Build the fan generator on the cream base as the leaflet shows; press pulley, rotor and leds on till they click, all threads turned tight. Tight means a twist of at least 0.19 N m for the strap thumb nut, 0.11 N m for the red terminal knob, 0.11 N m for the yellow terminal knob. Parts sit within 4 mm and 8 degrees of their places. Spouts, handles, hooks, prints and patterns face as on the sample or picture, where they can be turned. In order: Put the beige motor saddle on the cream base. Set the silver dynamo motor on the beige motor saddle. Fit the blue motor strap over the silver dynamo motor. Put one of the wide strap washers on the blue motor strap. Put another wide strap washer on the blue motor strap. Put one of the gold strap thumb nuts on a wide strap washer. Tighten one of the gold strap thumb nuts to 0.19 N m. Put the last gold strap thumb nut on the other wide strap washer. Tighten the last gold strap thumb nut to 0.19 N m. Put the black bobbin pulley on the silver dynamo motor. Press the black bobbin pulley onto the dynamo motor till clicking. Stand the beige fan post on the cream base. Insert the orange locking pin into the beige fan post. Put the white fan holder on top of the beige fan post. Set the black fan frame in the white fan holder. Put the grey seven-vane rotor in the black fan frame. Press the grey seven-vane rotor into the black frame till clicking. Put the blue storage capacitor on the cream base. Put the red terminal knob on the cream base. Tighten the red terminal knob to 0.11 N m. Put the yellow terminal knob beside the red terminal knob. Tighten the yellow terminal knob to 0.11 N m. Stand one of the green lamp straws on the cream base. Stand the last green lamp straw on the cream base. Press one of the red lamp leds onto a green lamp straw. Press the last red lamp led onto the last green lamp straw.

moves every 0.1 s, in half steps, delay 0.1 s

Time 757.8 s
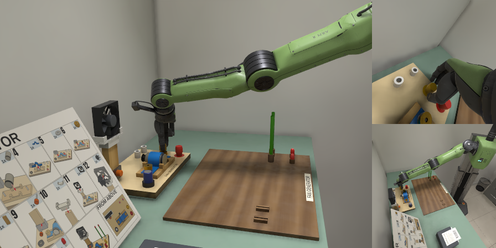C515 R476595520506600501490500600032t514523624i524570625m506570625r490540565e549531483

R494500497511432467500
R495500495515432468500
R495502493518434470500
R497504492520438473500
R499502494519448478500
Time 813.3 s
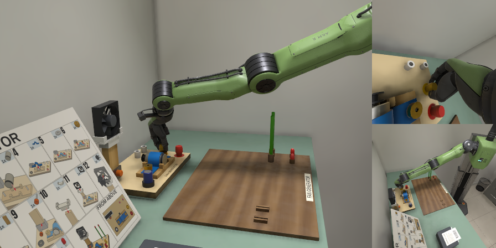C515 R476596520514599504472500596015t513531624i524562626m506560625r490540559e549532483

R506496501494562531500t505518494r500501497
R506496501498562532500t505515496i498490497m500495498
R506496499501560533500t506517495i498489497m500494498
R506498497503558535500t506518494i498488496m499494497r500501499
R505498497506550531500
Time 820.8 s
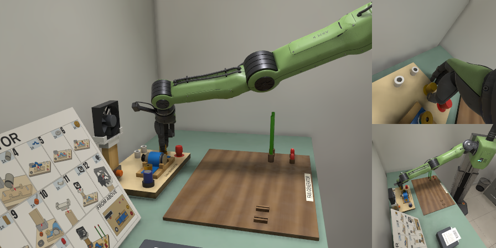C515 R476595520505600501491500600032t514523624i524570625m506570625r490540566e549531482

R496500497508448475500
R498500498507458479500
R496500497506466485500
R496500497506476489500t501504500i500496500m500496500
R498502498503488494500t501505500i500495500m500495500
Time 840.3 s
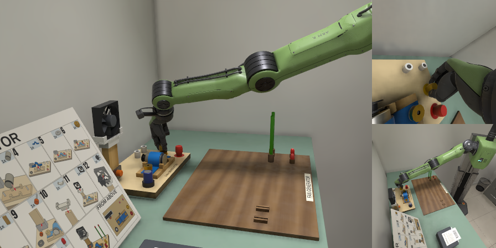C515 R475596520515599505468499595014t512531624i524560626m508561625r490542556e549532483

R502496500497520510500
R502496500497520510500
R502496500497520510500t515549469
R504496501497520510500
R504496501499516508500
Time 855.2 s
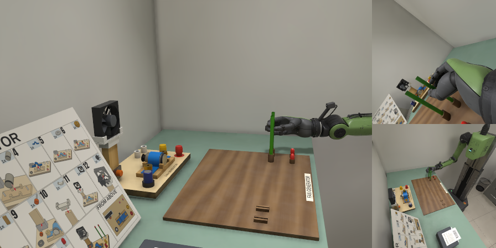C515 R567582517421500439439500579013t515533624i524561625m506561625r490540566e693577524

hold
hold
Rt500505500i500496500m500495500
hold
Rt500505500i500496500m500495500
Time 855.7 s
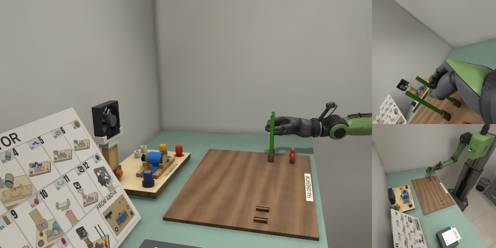C515 R567582517421500439439500579008t515535625i524559625m506558626r490540566e693577524

Rt500501500i500499500m500499500
Rt500506498i499498499m500497498r500500499
Rt501511496i499496498m500495497r500500497
Rt501514495i499495498m500494497
Rr500500497
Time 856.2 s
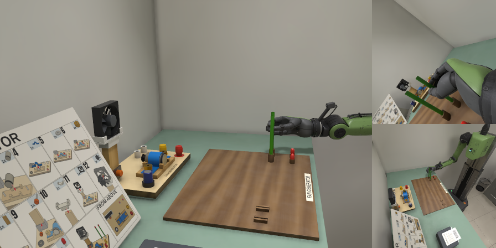C515 R567582517421500439439500579006t515537624i524558625m506557625r490540564e693577524

Ri499494498m499493497r500500497
hold
Rr500500497
R500498500
R500488500r500501497e500488500
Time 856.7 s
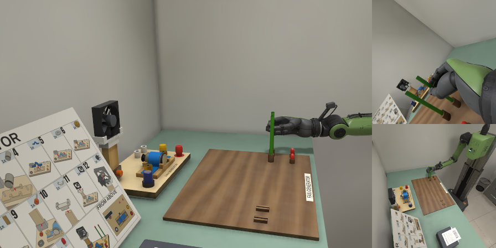C515 R567582517421500439439500579006t515537624i524558625m506557625r490540560e693577524

R500472500e500472500
R500460500e500458500
R500460500r500501498e500458500
R500470500e500468500
R500486500e500484500
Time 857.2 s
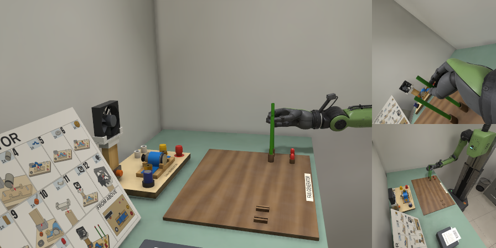C515 R567573517421500439439500579006t515537624i524558625m506557625r490542556e692569524

Rm500494497r500501499
hold
hold
R498494500
R488478500
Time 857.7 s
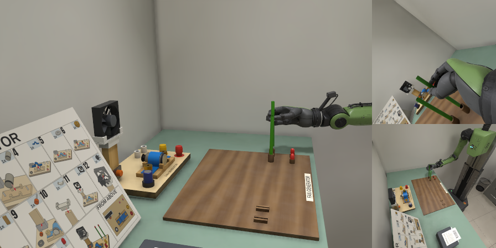C515 R567573517421500439439500579006t515537624i524558625m506557625r490543556e692568524

R478458501500502500500
R470444500
R468440500500502502500
R472442500500502502500
R480454501500502500500
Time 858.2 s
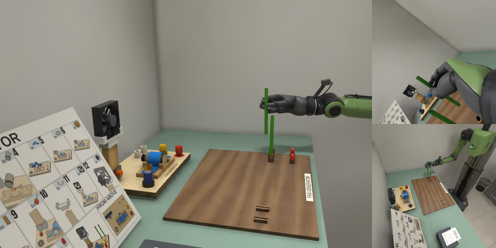C515 R560558518419499441441499581006t515537624i524558625m506557625r490543556e686569526

R488472500
hold
hold
hold
R500496500
R500482500e500482500
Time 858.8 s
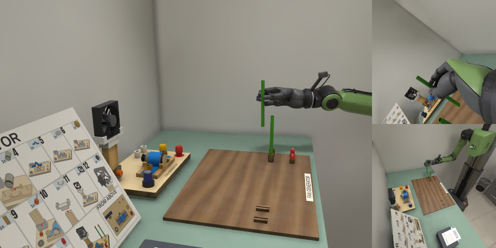C515 R559556518419499441441500581006t515537624i524558625m506557625r490543556e684568526

R500464500e500464500
R500452498e500454500
R500452498e500456500
R500458500e500456500
R500472500e500464498
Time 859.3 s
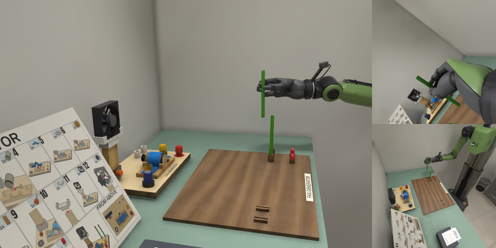C515 R559546518419499441441500581006t515537624i524558625m506557625r490543556e684558527

R500490500
hold
hold
hold
hold
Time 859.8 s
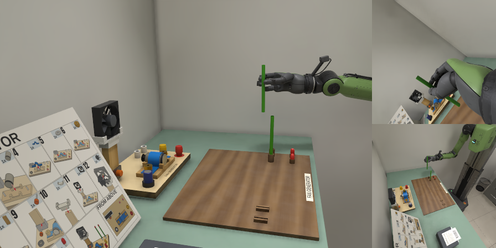C515 R559544518419499441441500581006t515537624i524558625m506557625r490543556e684556526

B501500502
B504500510
B509500524
R496500497 B515501539
B520501552
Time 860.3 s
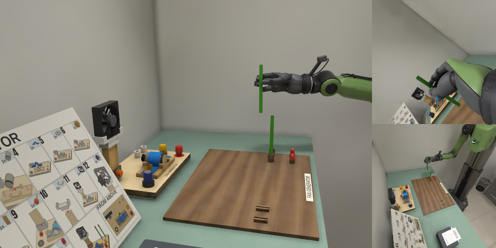C515 R551543506424499435435499576006t515537624i524558625m506557625r490543556e677556525

B524501561
R496502497 B526502568
R500500498 B529502575
B529502577
B530502576
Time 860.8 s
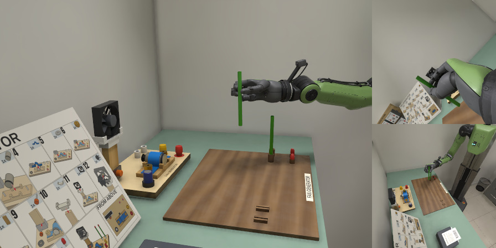C515 R530544470441499419419500559006t515537624i524558625m506557625r490543556e647556517

B528502573
B526502567
B522501558
B518501547
B513501534
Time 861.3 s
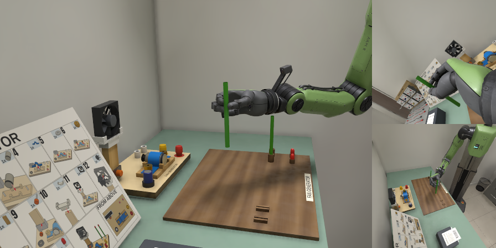C515 R518544431461499408408500539006t515537624i524558625m506557625r490543556e622556503

B508501521
hold
R501498504
hold
hold
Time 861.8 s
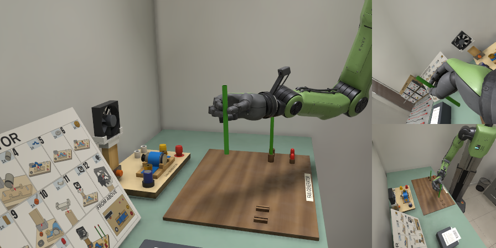C515 R518544425464499407407500536006t515537624i524558625m506557625r490543556e618556501

hold
R483496522505498505500
R467490548511496510500
R452484572516494512500
R442482581518496513500
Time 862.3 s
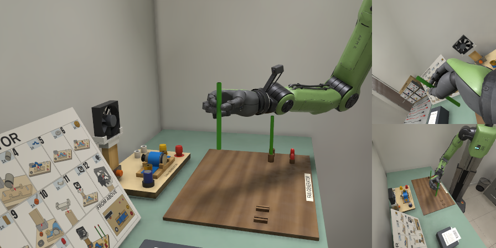C515 R512542434466504406406492533006t515537624i524558625m506557625r490543556e611551511

R438476584518496513500
R436474582519496511500
R438472582517500508500
R438472582513502506500
R436472584512504504500
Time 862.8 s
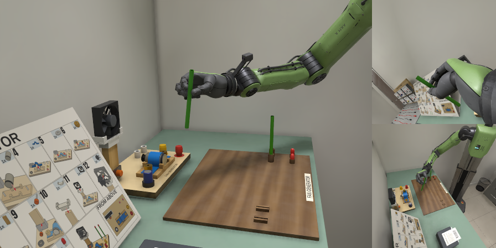C515 R496536456468516406406479528006t515537624i524558625m506557625r490543556e597532531

R438472584508506501500
R438472584506508501500
R440474582502512500500
R440474582498514500500
R440474582494516497500
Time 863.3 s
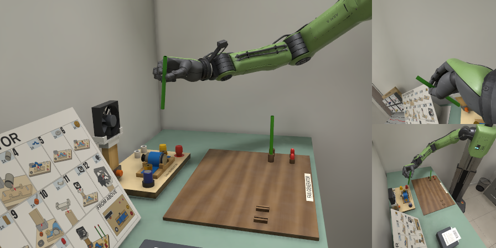C515 R480529478461519410409478534006t515537624i524558625m506557625r490543556e589519537

R440472584490518497500
R442474585488522498500
R442474583484524498500
R444476581480526497500
R446480579478526497500
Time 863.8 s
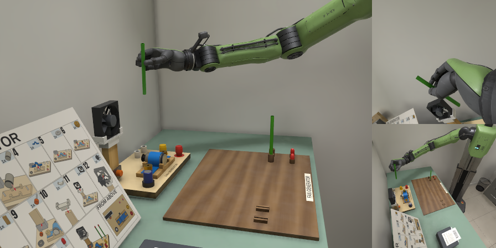C515 R465522500446510417416486553006t515537624i524558625m506557625r490543556e583516536

R453482572478524497500
R464486557480520497500
R472490542484516498500
R484496524490510499500
R493498507
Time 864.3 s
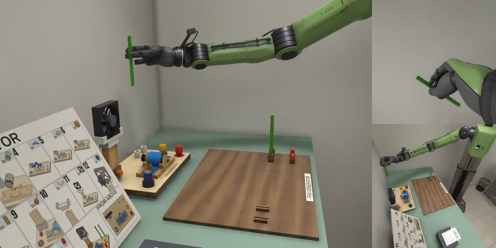C515 R456519515433499426426497567006t515537624i524558625m506557625r490543556e579516532

hold
hold
R500500500
R500504500
R500514500e500516500
R500526498e500528502
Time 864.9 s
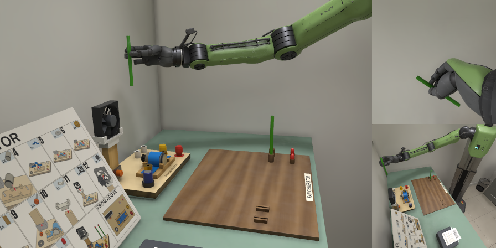C515 R456519515433499426426497567006t515537624i524558625m506557625r490543556e578517531

R500538500e500540502
R500544500e500544500
R500554500e499550496
R500554498e499550496
R500550498e499548496
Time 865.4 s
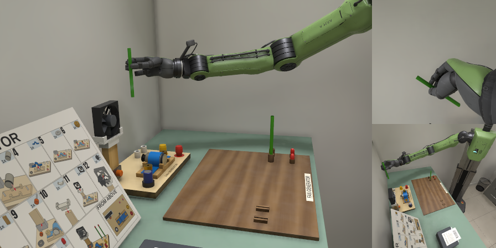C515 R456532515433499426426497567006t515537624i524558625m506557625r490543556e578529531

R500542500e500542500
R500542500e500542500
R500542500e500544500
R500542498e500544502
R500542500e500544502
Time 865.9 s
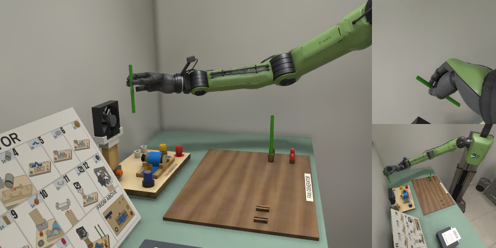C515 R456543514433499426426497567006t515537624i524558625m506557625r490543556e578540531

R500544500e500544500
R500544500e500544500
R500544498e500544500
R500542500e500542500
R500542500e500542500
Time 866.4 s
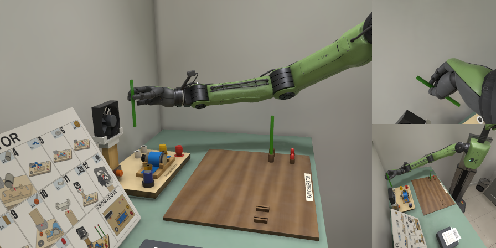C515 R456554514433499426426497567006t515537624i524558625m506557625r490543556e578551531

R500542500e500542500
R500540498e500542502
R500542500e500542500
R500540500e500542500
R500536500e500540502
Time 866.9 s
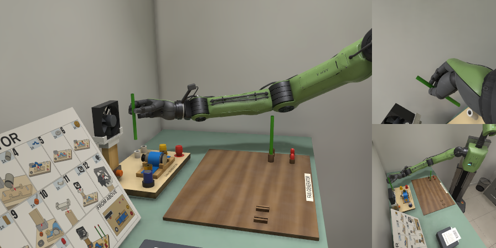C515 R456566515433499426426497567006t515537624i524558625m506557625r490543556e578562531

R500528498e501536506
R500518500e501524506
hold
hold
hold
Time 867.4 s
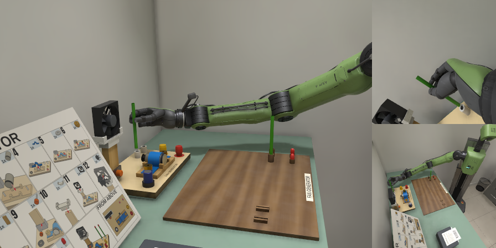C515 R456570515433499426426497567006t515537624i524558625m506557625r490543556e578567532

R500502498
hold
R500502500
R502510498
R502516498
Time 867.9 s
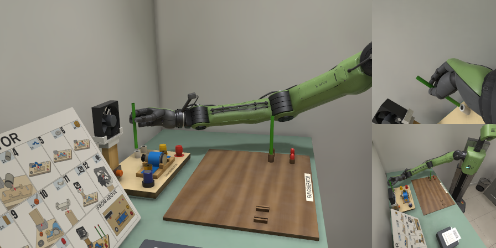C515 R456570515433499426426497567006t515537624i524558625m506557625r490543556e578568531

R500516498
R500510500
R500506500
hold
Rt499512496m500494498
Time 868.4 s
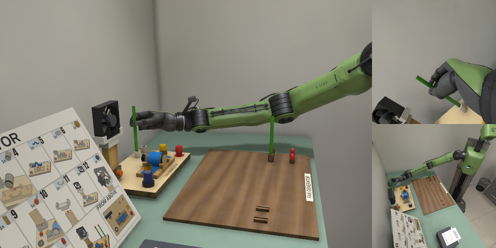C515 R456573514433499426426497567006t516537624i524558625m506557625r490543556e578569530

hold
R502502498
R505502497500498498500
R509500495500496498500
R511502495500496498500
R513502496501496496500
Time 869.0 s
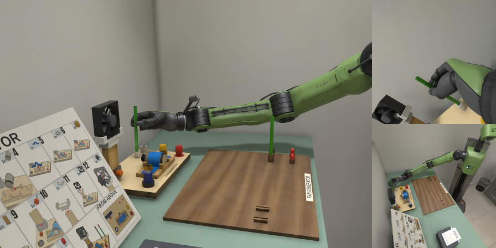C515 R457573513435499424424497565006t515537624i524557625m507558626r490543556e579568532

R513502496501496496500
R513502496503496496500
R511502495501496496500t502512496i499496499m499492496
R508502497500496498500
R506502497500496498500
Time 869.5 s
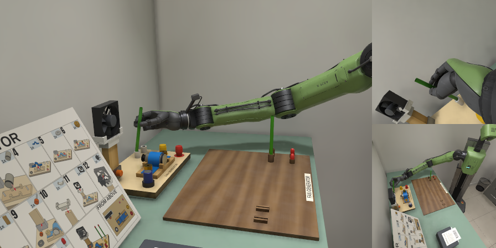C515 R460573512437502422422499562006t514537624i523557625m507559626r490543556e582566535

R504502499
hold
hold
R502500500
Rt504511496m499490495
R502500498
